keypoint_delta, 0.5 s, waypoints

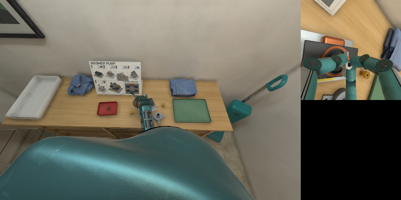R -37 770 446, 28 74 60, 94 -34 -2, 9, tips 0 -15 152, 6 4 149, -14 8 151. Base. Camera 885, 0 87 50, 100 0 0

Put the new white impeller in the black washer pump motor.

R502507496506494505489500506t499510495i501498500m509488493 B500500500
